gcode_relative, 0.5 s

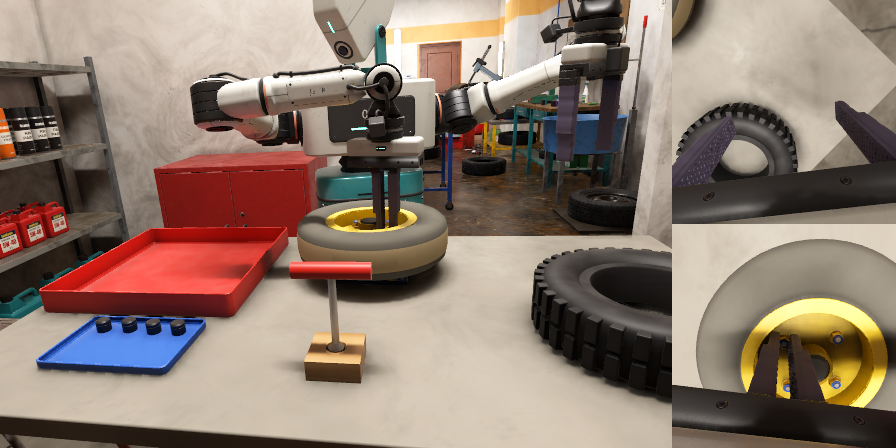R 416 -23 948, 0 0 -100, -46 -89 0, 12. L 463 316 1078, 0 1 -100, -53 85 0, 128. Base. Camera 1179 -169 1197, -95 6 -29, 8 99 -6

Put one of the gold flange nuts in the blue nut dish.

T1 G91 G1 X0.4 Y0.3 Z1.3 A0.0 B0.0 C42.1 S8.6
